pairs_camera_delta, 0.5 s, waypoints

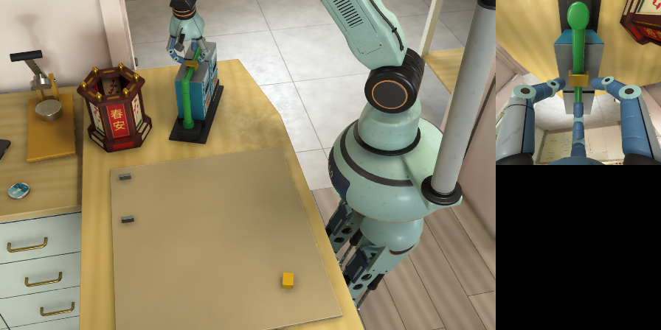R -156 -306 1485, 3 55 83, -78 -50 37, 47, tips 0 -31 147, 27 16 147, -27 16 147. Base. Camera 1046, 1 -71 -70

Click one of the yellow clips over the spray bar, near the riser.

position x=+1 y=+14 z=+14 rotation rx=+0.1 ry=+0.1 rz=+0.2 grip=+1 thumb thumb_x=+0 thumb_y=+0 thumb_z=+0 index index_x=+0 index_y=+0 index_z=-1 middle middle_x=+0 middle_y=+0 middle_z=-1
